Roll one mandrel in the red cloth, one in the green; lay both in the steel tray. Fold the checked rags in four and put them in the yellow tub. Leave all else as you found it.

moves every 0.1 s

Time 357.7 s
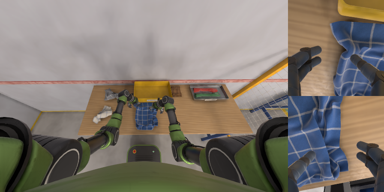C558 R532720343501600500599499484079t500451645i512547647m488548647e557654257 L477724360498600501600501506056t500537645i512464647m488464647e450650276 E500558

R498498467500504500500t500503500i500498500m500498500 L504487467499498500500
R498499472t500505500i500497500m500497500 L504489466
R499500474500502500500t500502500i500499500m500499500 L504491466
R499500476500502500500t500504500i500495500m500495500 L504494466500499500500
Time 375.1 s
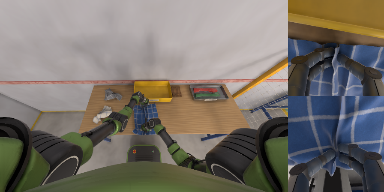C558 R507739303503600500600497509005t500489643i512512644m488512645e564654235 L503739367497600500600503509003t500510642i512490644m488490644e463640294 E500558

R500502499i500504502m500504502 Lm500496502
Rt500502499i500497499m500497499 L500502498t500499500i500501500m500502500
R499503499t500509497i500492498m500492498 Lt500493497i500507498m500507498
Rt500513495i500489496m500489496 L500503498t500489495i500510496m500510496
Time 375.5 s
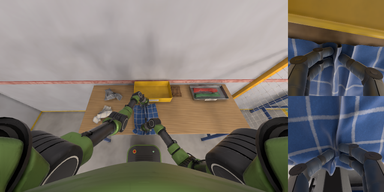C558 R507739303503600500600497509005t500489643i512511645m488511645e564654235 L503739367497600500600503509006t500512643i512488645m488489645e463640294 E500558

Lt500491496i500508497
Rt500505498i500495499m500496499 Lt500497499i500503499m500503499
Rt500502500i500498500m500498500 Lt500500501i500500501m500500501
Rt500506498i500495499m500495499 Lt500496499i500503500m500503500
Rt500508497i500494498m500494498 Lt500493497i500506498m500505498
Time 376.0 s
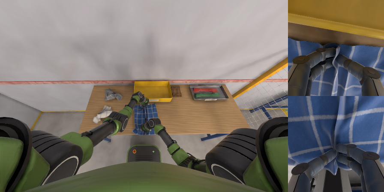C558 R507739303503600500600497509000t500492643i512509644m488509644e564654235 L503739367497600500600503509000t500507642i512493644m488494644e463640294 E500558

Rt500514492i500488495m500488495 Lt500486493i500511495m500511495
Rt500516492i500487495m500487495 L500501498i500511495m500511495
Rt500521488i500483492m500482492 Lt500481489i500516493m500516493
R499502499t500522486i500482491m500481491 Lt500480488i500517492m500517492
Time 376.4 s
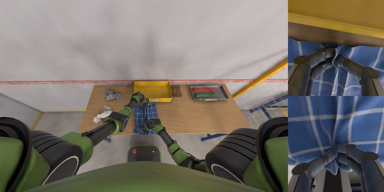C558 R506739303503600500600497509000t500493642i512508644m488508644e564654235 L503739367497600500600503509000t500505641i512494643m488495644e463640294 E500558

Ri500482491
L500501499t500480488i500517492
hold
Rt500522487
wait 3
R500500499 L500500498
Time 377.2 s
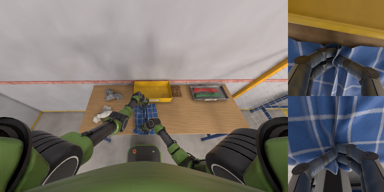C558 R506739303503600500600497509000t500493642i512508644m488508644e564654235 L503739367497600500600503509000t500505641i512494644m488495644e463640294 E500558

R500495499500500502500 L500494498500500498500
R500487499500500503500 L499486498500500497500m500517491
R501475500500501503500 L499474500
R502466500 L499465501500501499500
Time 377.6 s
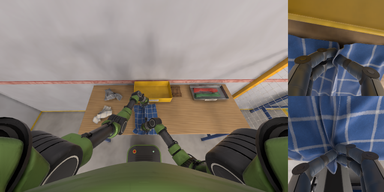C558 R507734303500600500600500508000t500493642i512507644m488508644e565654233 L503734366500600500600500509000t500505641i512494644m488495644e462642290 E500558

R503459501i500482491 L499459502t500479487
R504456503 L497455502500501500500
R508453506502498499500m500482491 L494453504500499499500
R513451508503495498500t500521487 L490451505500497498500
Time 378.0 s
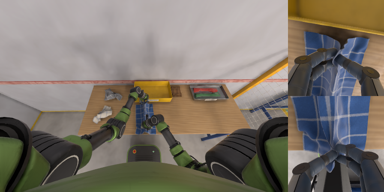C558 R509719305500600501600500509000t500494642i512507644m488507644e566653230 L502719368501600501600499509000t500505641i512494644m488495644e459645285 E500558

R519451511505490496500 L485451506500493497500
R523453514507487495500 L481453505501490497500
R525461517508484494500 L479460504501488497500
R525469519508483494500 L479469504502487496500
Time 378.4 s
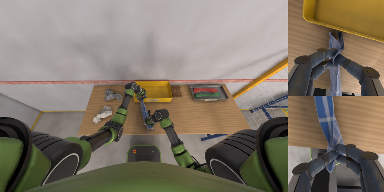C558 R517703310504599510597494525000t500494642i512507644m488507644e565653229 L496703370504600502598495520000t500505641i512494644m488495644e456647282 E500558

R525479521507483494500 L480479503502487496500
R524487522506484494500 L482487503502487496500
R523492523506485493500 L484492501503487496500
R522494525506485493500 L485494500503487496500
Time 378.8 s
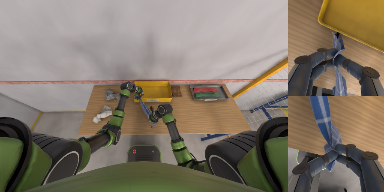C558 R525699318508598519589485542000t500494642i512507644m488507644e562654233 L490699371509599506593490535000t500505641i512494644m488495644e453649277 E500558

R522496526507485493500 L485495499504487496500
R521496528507484493500 L487495498505486497500
R520497529508484493500 L488496497505485497500
R520496531508484493500 L489496497506485497500
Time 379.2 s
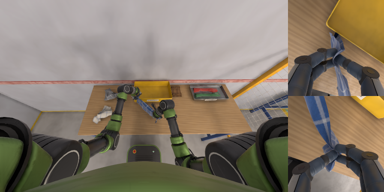C558 R532698327511595528580475555000t500494642i512507644m488507644e559655239 L486697371511599512586484548000t500505641i512494644m488495644e451651271 E500558

R520497532508483493500 L490497496506485497500
R519497534509483493500 L491498495506484497500
R518497535509482493500 L493498494507484498500
R516498536509482493500 L495498494508483498500
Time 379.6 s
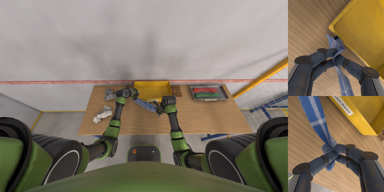C558 R539697341511591541563462568000t500494642i512507644m488507644e558655245 L482696370511597523574477563000t500505641i512494644m488495644e450653262 E500558

R515498535508483494500 L497498494508484499500
R513499533508484495500 L498499494507485499500
R510499527506487496500 L500499495506488499500
R507499521505490497500 L500499496504490499500
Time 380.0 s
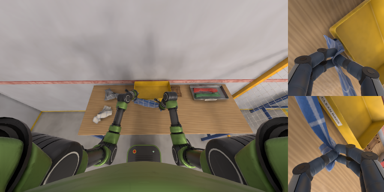C558 R543696353507586550547453574000t500494642i512507644m488506644e557655253 L482696369508595532562470573000t500505641i512494644m488495644e449654254 E500558

R504499512503494498500 L500500497503494500500
hold
L500500498
hold
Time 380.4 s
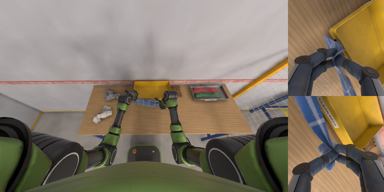C558 R544696355507585552544451575000t500494642i512507644m488506644e557654255 L482696368506594534559469575000t500505641i512494644m488495644e449655252 E500558

hold
hold
hold
hold
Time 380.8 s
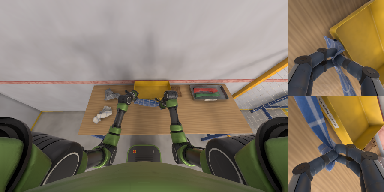C558 R544696355507585552544451575000t500494642i512507644m488506644e557654255 L482696368506594534559469575000t500505641i512494644m488495644e449655252 E500558

hold
L500499498
hold
hold
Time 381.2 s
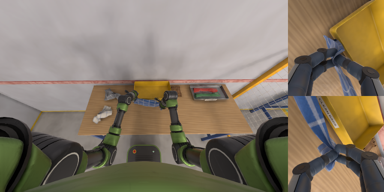C558 R544696355507585552544451575000t500494642i512507644m488506644e557654255 L482696368506594534559469575000t500505641i512494644m488495644e449655252 E500558

hold
hold
hold
hold
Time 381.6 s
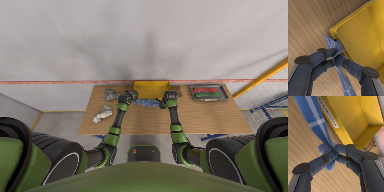C558 R544696355507585552544451575000t500494642i512507644m488506644e557654255 L482696368506594534559469575000t500505641i512494644m488495644e449655252 E500558

hold
hold
hold
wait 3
R499503495 L499503495
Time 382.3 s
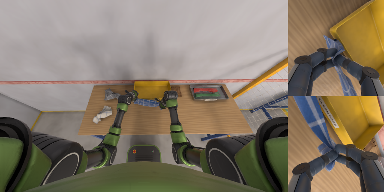C558 R544696355507585552544451575000t500494642i512507644m488506644e557654255 L482696368506594534559469575000t500505641i512494644m488495644e449655252 E500558

R499507490 L498507490
R498512484499500500500 L498512484
R498516479 L498516479
R497521475498500500500 L498521474
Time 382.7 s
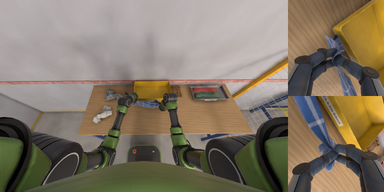C558 R543700351507586551544451576000t500494642i512507644m488506644e557655250 L481700364506594534559469575000t500505641i512494644m488495644e448655247 E500558

R497524472498500500500 L497524472
R497526471 L497526471
R497527471499500500500 L497527471
R497527472 L497528472
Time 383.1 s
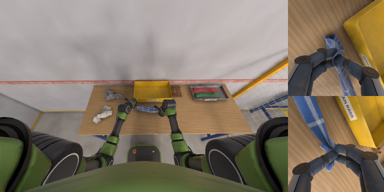C558 R543708343507586550544453576000t500494642i512507644m488506644e558655242 L480708356506594534559469575000t500505641i512494644m488495644e445655239 E500558

R497528473 L497528473
R498529473 L497529473
R498530474 L498530474
R498530474 L498530474
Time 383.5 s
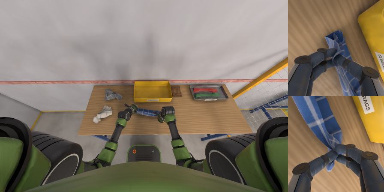C558 R542719333507587549544453576000t500494642i512507644m488506644e560654234 L479719346506594534559469575000t500505641i512494644m488495644e443654232 E500558

R498530474 L498530474
R498528472 L498528473
R498526471 L498526471
R498522471 L498522471
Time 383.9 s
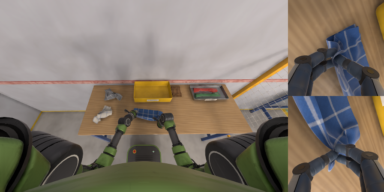C558 R541729324507587549544453576000t500494642i512507644m488506644e561653227 L479729337506594534559469575000t500505641i512494644m488495644e441653227 E500558

R498518473 L497519472
R499514476 L498514477
R499510481 L499510481
R499506489 L500505489
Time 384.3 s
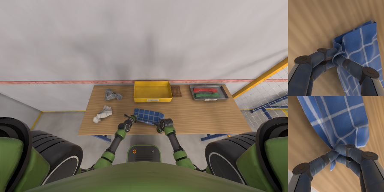C558 R541735316507587550544453576000t500494642i512507644m488506644e563651222 L478735329506594534559469575000t500505641i512494644m488495644e439652223 E500558

R500502495
hold
hold
R500500499
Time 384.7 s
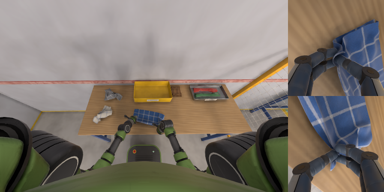C558 R540735314507587549544453576000t500494642i512507644m488506644e564651221 L478735327506594534559469575000t500505641i512494644m488495644e439651222 E500558

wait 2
L500500499
Rt500516491i500486494m500486494 Lt500482490i500515493m500515493
Rt500511494i500491496m500491496 Lt500491496i500507497m500507497
R499499499t500510496i500492497m500492497 L500500498t500505503i500496502m500495502
R499499498t500502499i500498499m500498499 Lt500510504i500492503m500491503
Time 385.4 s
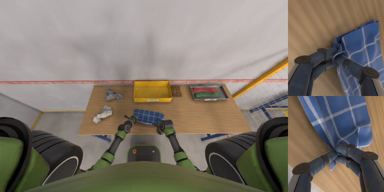C558 R540736314507587549544453576000t500494642i512507644m488507644e564651221 L478736327506594534559469575000t500506642i512494644m488494644e439651222 E500558

R499500497t500492503i500507502m500507502 L499499497t500514504i500488503m500487503
R500500497t500489503i500509502m500509502 L499499497m500490501
R500500496t500485503i500512502m500512502 L499499496t500507500i500493500m500493500
R499499494t500491502i500508501m500508501 L499500495t500503500
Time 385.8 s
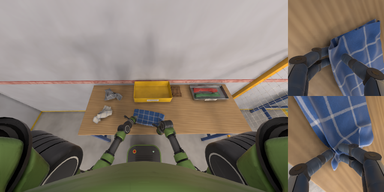C558 R540736313507587549544453576014t500484645i512515646m488515646e564651220 L478735326506594534559469575020t500519646i512483647m488483647e438651221 E500558

R498499492t500493500i500507500m500507500 L499499493t500504500i500496500m500496500
R498499490t500497500i500504500 L498499490
R498499489t500496500i500505500m500505500 L498499488t500504500i500495500m500495500
R498499488 L497499488t500503500
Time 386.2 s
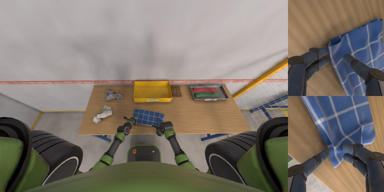C558 R540735310507587549544453576027t500477645i512522646m488522647e566650218 L477735323506594534559469575027t500523646i512479647m488479647e437650218 E500558

R498499489t500497500i500504500m500503500 L498499489t500503500i500496500m500496500
R498499491i500502500m500502500 L498499491i500498500m500498500
R499495492t500498500 L499496492
R499487492t500499500 L499490493
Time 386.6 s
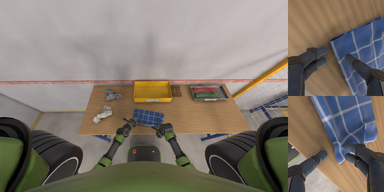C558 R539735307507587549544453576033t500474645i512525646m488525647e567649216 L477735320506594534559469575034t500526646i512475647m488475647e436649216 E500558

R500481493499501501500t500499500i500501500m500501500 L500484494
R500479495498504502500 L500480494499501500500
R500480497497507504500t500498500i500502500m500502500 L501480495497504502500t500502500i500498500m500498500
R500482499496511506500 L501481498495507504500
